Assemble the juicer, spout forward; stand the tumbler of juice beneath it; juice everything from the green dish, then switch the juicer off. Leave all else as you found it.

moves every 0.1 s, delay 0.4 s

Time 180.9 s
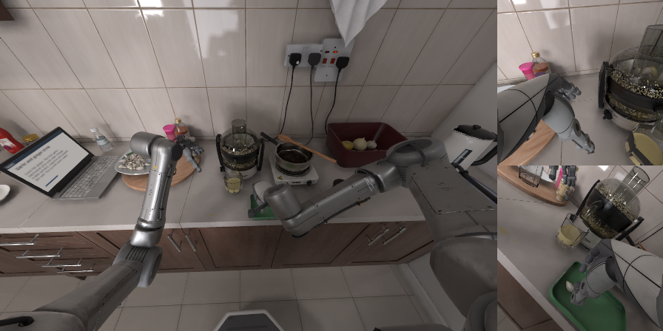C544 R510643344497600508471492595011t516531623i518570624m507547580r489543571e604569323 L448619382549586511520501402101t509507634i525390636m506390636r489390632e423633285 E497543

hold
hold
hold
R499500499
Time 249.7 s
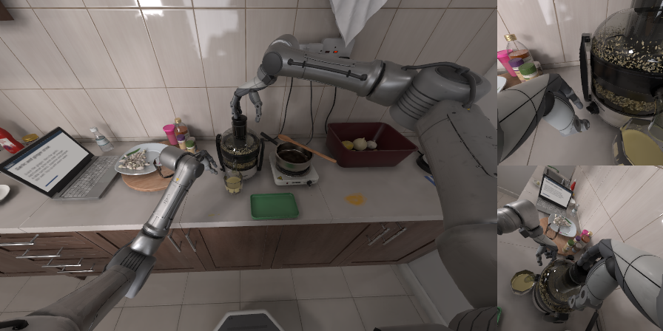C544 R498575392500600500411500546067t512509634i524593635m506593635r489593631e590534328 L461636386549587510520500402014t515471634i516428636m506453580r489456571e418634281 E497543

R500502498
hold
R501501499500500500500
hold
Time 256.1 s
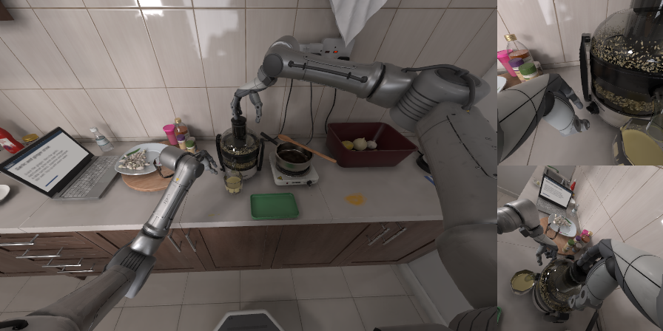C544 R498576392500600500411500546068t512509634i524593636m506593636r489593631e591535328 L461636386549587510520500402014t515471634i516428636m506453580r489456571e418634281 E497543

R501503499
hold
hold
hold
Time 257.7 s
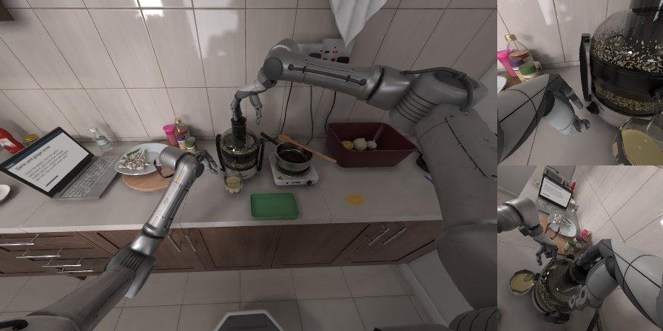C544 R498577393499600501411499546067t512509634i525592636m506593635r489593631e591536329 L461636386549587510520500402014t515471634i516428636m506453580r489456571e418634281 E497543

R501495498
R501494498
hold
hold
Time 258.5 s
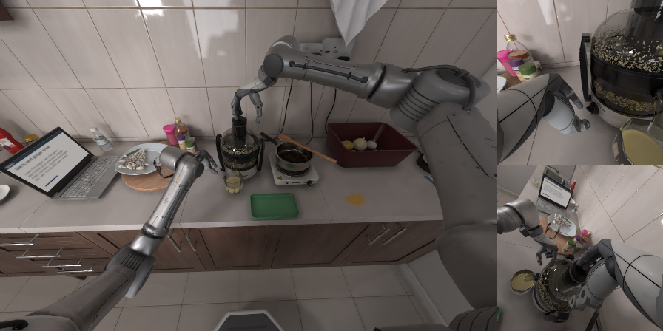C544 R499576392500600500411500546067t512509634i525593636m506592636r489593631e591535328 L461636386549587510520500402014t515471634i516428636m506453580r489456571e418634281 E497543

hold
hold
hold
hold
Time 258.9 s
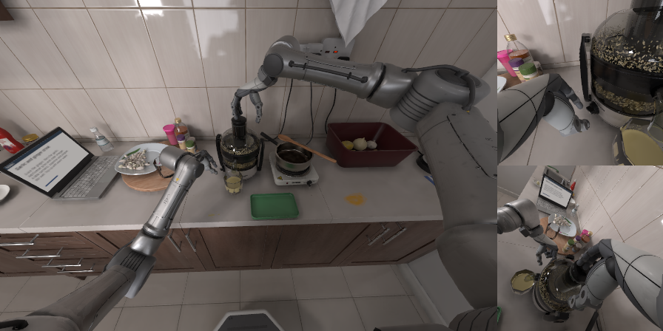C544 R498576392500600500411500546067t512509634i525593636m506592636r489593631e591535328 L461636386549587510520500402014t515471634i516428636m506453580r489456571e418634281 E497543

hold
hold
hold
hold
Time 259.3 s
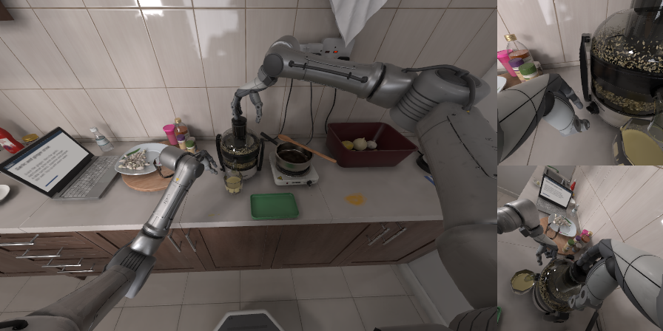C544 R498576392500600500411500546067t512509634i525593636m506592636r489593631e591535328 L461636386549587510520500402014t515471634i516428636m506453580r489456571e418634281 E497543

R500501499
R499504500
R499505500
R499504499
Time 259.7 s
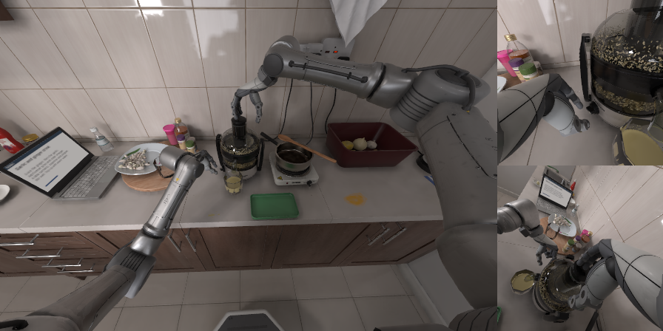C544 R498576392500600500411500546067t512509634i525593636m506592636r489593631e591535328 L461636386549587510520500402014t515471634i516428636m506453580r489456571e418634281 E497543

R500504498m500501500
R501504498
hold
R501503500
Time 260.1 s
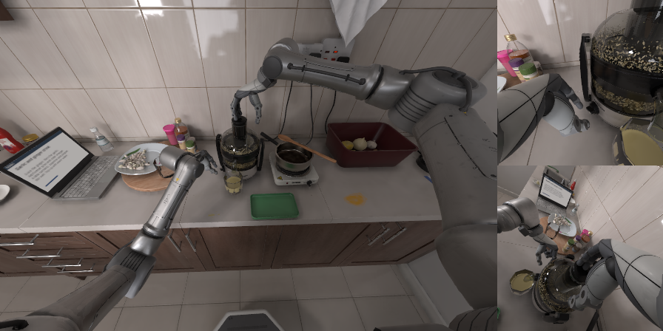C544 R498577393500600500411500546067t512509634i525593636m506592635r489593631e591536329 L461636386549587510520500402014t515471634i516428636m506453580r489456571e418634281 E497543

hold
hold
hold
hold
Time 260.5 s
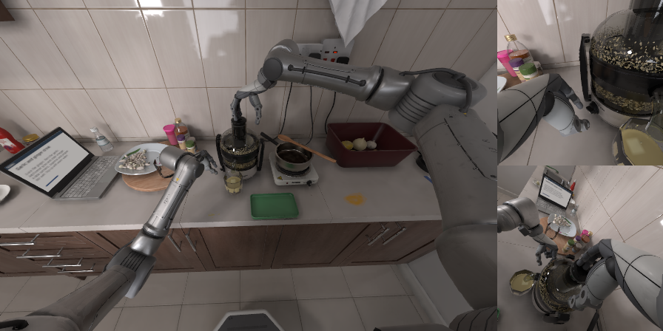C544 R498577393499600501411499546067t512509634i525592636m506593635r489593631e591536329 L461636387549587510520500402014t515471634i516428636m506453580r489456571e418634281 E497543

hold
hold
hold
hold
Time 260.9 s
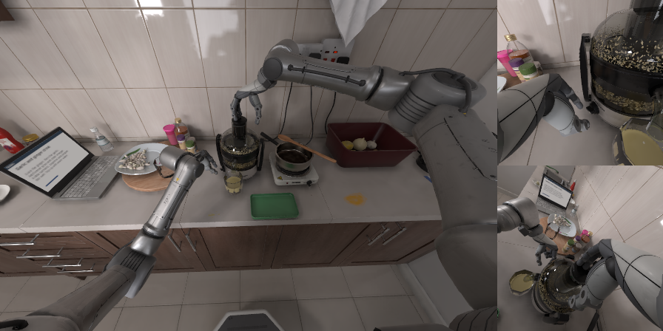C544 R498577393499600501411499546067t512509634i525592635m506593635r489593631e591536329 L461636386549587510520500402014t515471634i516428636m506453580r489456571e418634281 E497543

Rm500500501
hold
hold
R502498498
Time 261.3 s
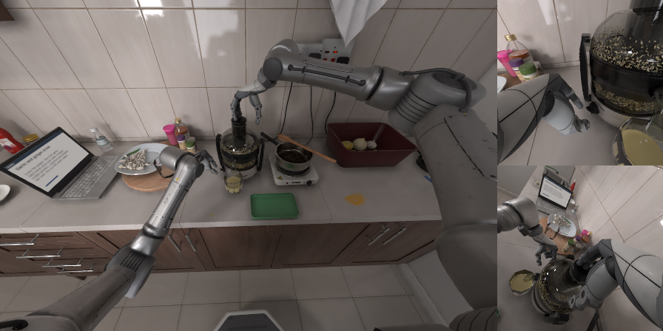C544 R498577393499600501411499546067t512509634i525592636m506593635r489593631e591536329 L461636386549587510520500402014t515471634i516428636m506453580r489456571e418634281 E497543

R502494498
R501494499
R500496498500499500500
hold
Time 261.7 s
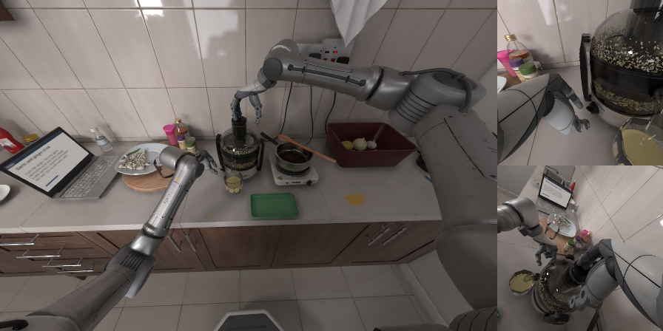C544 R498577393499600501411499546068t512509634i525593636m507593635r489593631e591536329 L461636386549587510520500402014t515471634i516428636m506453580r489456571e418634281 E497543

hold
Rm500499499
hold
hold
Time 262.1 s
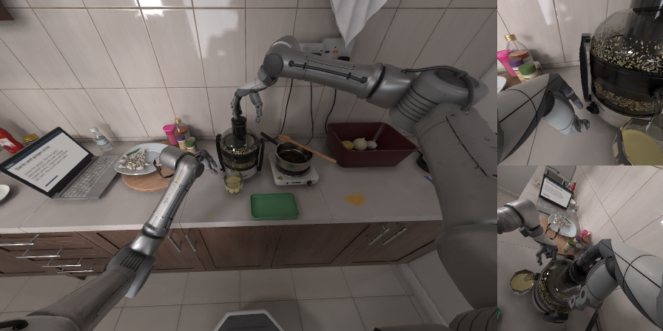C544 R498576392500600500411500545068t512509634i525593636m506593636r489593631e591535328 L461636386549587510520500402014t515471634i516428636m506453580r489456571e418634281 E497543

hold
hold
hold
hold
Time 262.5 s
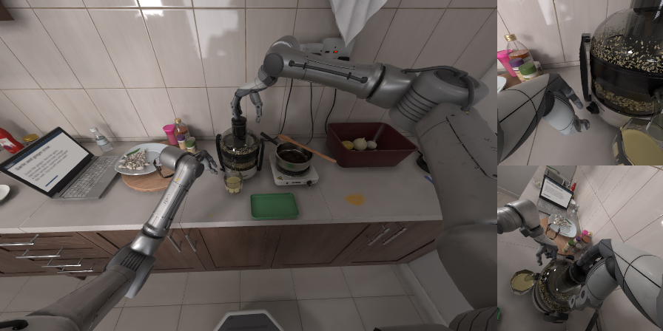C544 R498576392500600500411500545067t512509634i525593636m506592635r489593631e591535328 L461636386549587510520500402014t515471634i516428636m506453580r489456571e418634281 E497543

hold
hold
hold
hold
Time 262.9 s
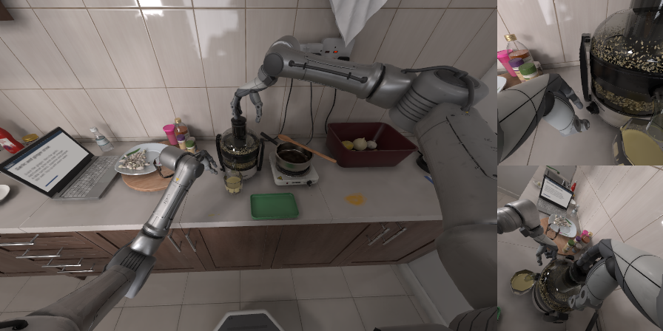C544 R498576392500600500411500545067t512509634i525593636m506592635r489593631e591535329 L461636386549587510520500402014t515471634i516428636m506453580r489456571e418634281 E497543

R500502499
R500505500
R500505500500500499500
R500504499
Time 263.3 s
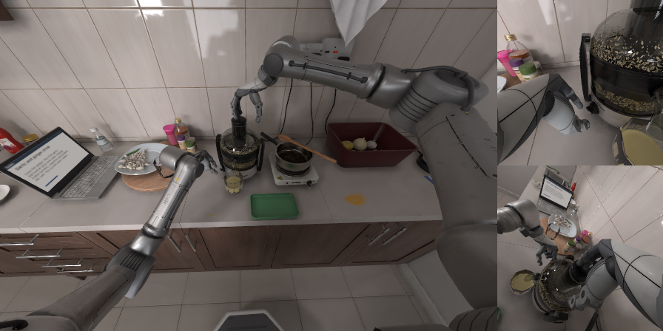C544 R498576392500600500411500545067t512509634i525593636m506592635r489593631e591535328 L461636386549587510520500402014t515471634i516428636m506453580r489456571e418634281 E497543

R500504498
Rm500501501
R501503499
hold
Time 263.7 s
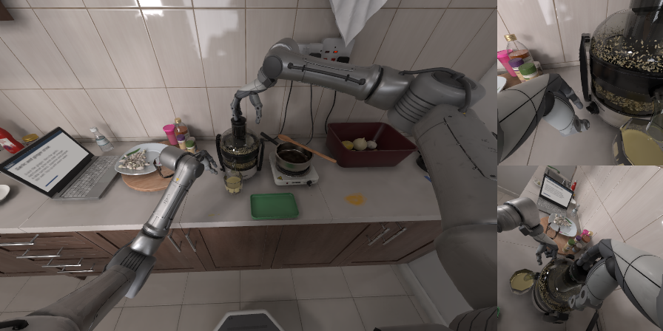C544 R498577393500600500411500545067t512509634i525592636m506592635r489593631e591536329 L461636386549587510520500402014t515471634i516428636m506453580r489456571e418634281 E497543

hold
hold
hold
hold
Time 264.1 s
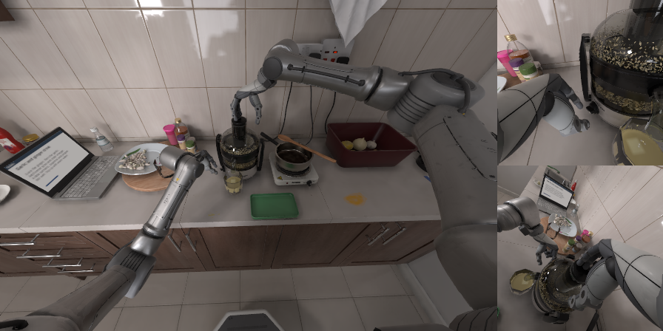C544 R498577393500600501411499545067t512509634i525592635m506593635r489593631e591537329 L461636386549587510520500402014t515471634i516428636m506453580r489456571e418634281 E497543

hold
hold
hold
R501498499
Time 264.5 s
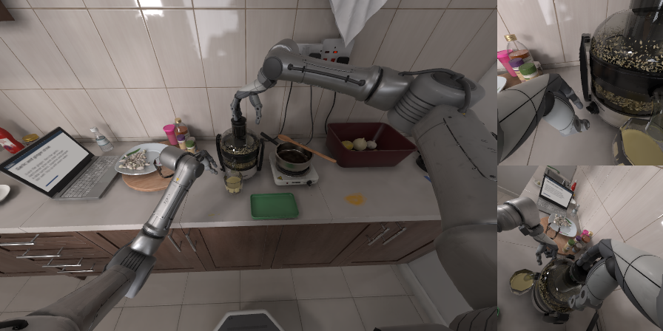C544 R498577393500600501411499545067t512509634i525592636m506593635r489593631e591537329 L461636386549587510520500402014t515471634i516428636m506453580r489456571e418634281 E497543

R501494499
R500494499
hold
hold
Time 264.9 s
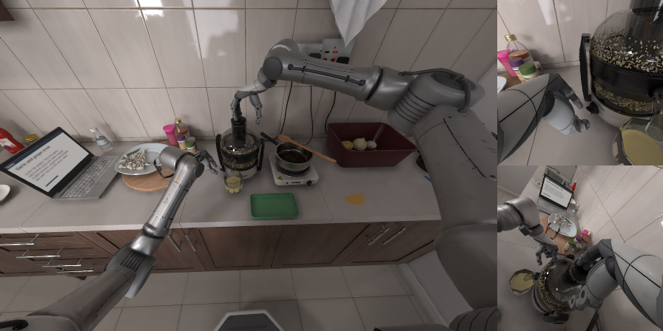C544 R498577393500600501411499545067t512509634i525592636m506593635r489593631e591537329 L461636386549587510520500402014t515471634i516428636m506453580r489456571e418634281 E497543

hold
hold
hold
hold
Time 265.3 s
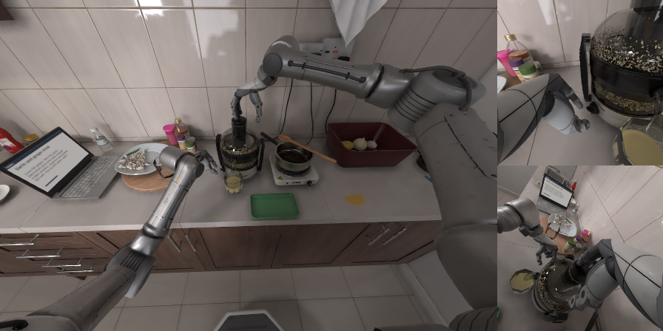C544 R498576393500600500411500545068t512509634i525593636m506593636r489593631e590536329 L461636386549587510520500402014t515471634i516428636m506453580r489456571e418634281 E497543

hold
hold
hold
hold
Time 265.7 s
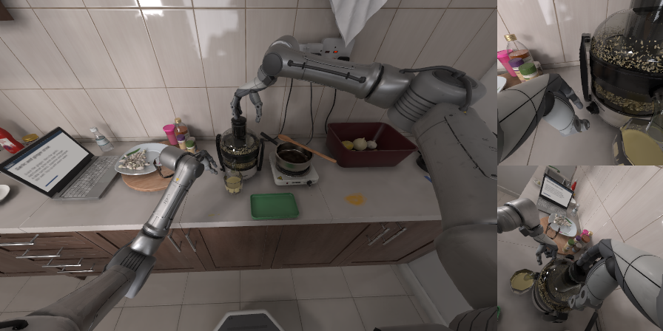C544 R498576393501600500411500545068t512509634i525593636m506593636r489593631e590536329 L461636386549587510520500402014t515471634i516428636m506453580r489456571e418634281 E497543

hold
hold
hold
R500500498
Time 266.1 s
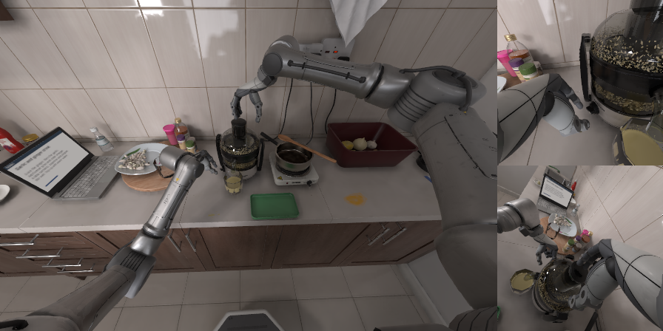C544 R498576393501600500411500545068t512509634i525593636m506593636r489593631e590536329 L461636386549587510520500402014t515471634i516428636m506453580r489456571e418634281 E497543

R500504497500500501500
R500508497
R501508498
R501505498
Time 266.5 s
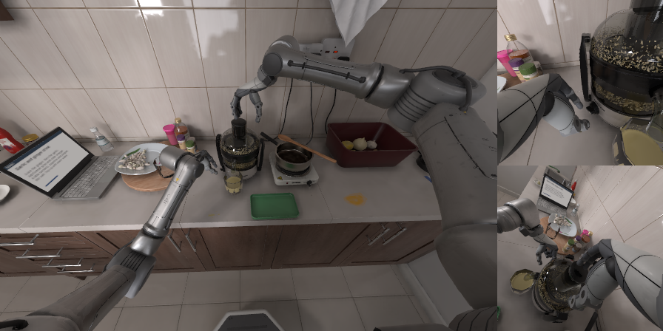C544 R498576393501600500411500545068t512509634i525593636m506593636r489593631e590536329 L461636386549587510520500402014t515471634i516428636m506453580r489456571e418634281 E497543

R500503498
R500502498
hold
hold
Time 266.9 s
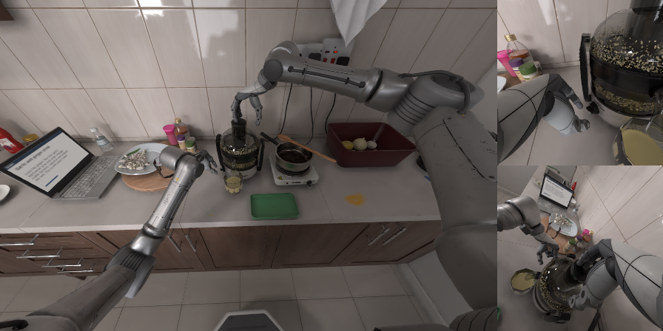C544 R498579392500600500411500545068t512509634i525593636m506593636r489593631e591537329 L461636386549587510520500402014t515471634i516428636m506453580r489456571e418634281 E497543

hold
Rm500499500
hold
hold
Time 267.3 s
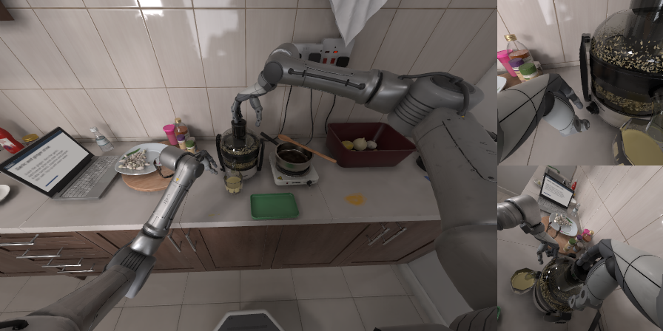C544 R498579392499600500411499545068t512509634i525593636m506593635r489593631e592538329 L461636386549587510520500402014t515471634i516428636m506453580r489456571e418634281 E497543

hold
hold
hold
hold
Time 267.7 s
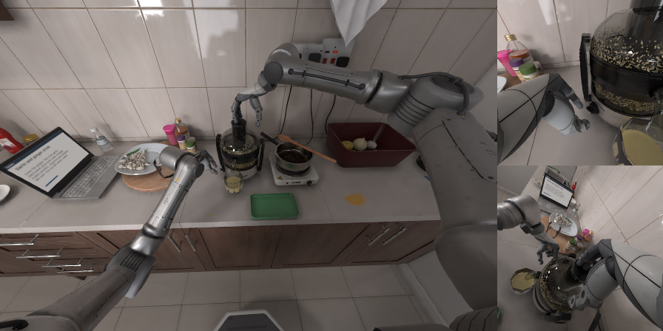C544 R498579392499600500411499545068t512509634i525593636m506593635r489593631e592538329 L461636386549587510520500402014t515471634i516428636m506453580r489456571e418634281 E497543

hold
hold
hold
hold
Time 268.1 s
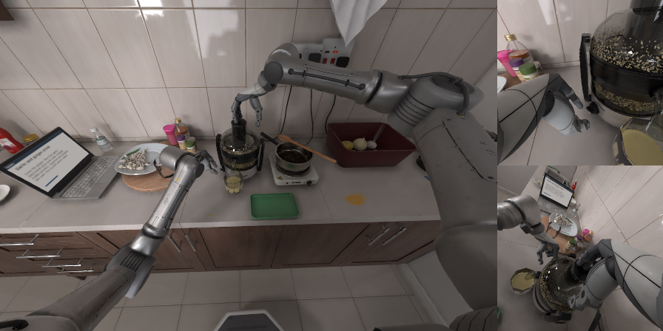C544 R498579392499600500411499545068t512509634i525593636m506593635r489593631e592538329 L461636386549587510520500402014t515471634i516428636m506453580r489456571e418634281 E497543

Rm501499500
hold
hold
hold
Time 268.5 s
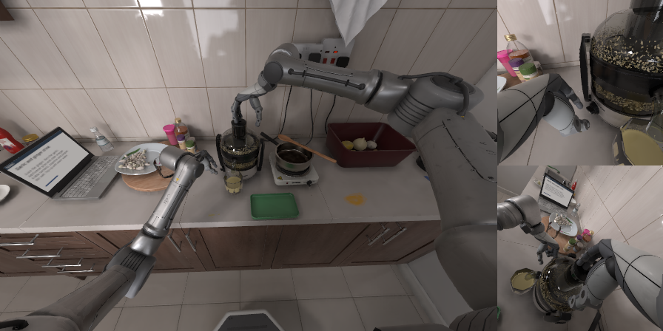C544 R498579392499600500411499545068t512509634i525593636m506593635r489593631e592538329 L461636386549587510520500402014t515471634i516428636m506453580r489456571e418634281 E497543

hold
hold
hold
Rm499500500
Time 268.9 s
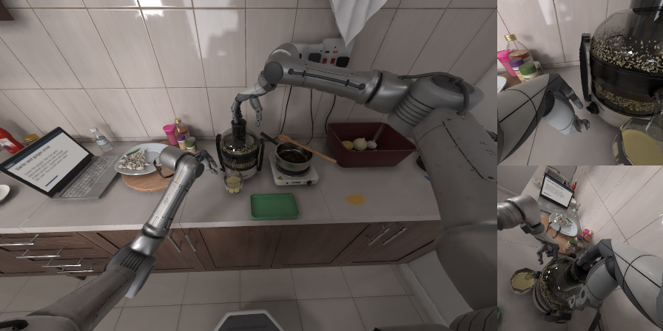C544 R498580392499600500411499545067t512509634i525593636m507593635r489593631e592538329 L461636386549587510520500402014t515471634i516428636m506453580r489456571e418634281 E497543

hold
hold
Ri499500500m500500501
hold
